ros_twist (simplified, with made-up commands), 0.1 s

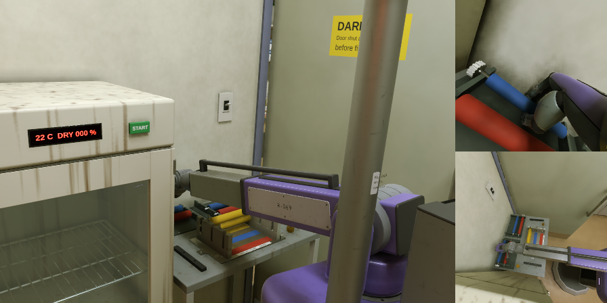R 896 151 21, 17 3 -98, 97 18 18, 22, tips 15 26 122, 23 62 122, 6 62 122, -8 31 75, -17 32 66. Base. Camera -418 602 652, 84 -47 -26, -48 -88 5

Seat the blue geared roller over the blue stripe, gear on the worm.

twist: {linear: {x: -0.014, y: -0.012, z: 0.131}, angular: {x: -0.01, y: -0.09, z: 0.00}}
gripper: {position: 0.007}
thumb: {thumb_x: 0.000, thumb_y: 0.000, thumb_z: 0.000}
index: {index_x: 0.000, index_y: 0.000, index_z: 0.000}
middle: {middle_x: 0.000, middle_y: 0.000, middle_z: 0.000}
ring: {ring_x: 0.000, ring_y: -0.003, ring_z: -0.010}
little: {little_x: 0.000, little_y: 0.000, little_z: 0.000}
cmd_vel: {linear: {x: 0.000, y: 0.000}, angular: {z: 0.00}}
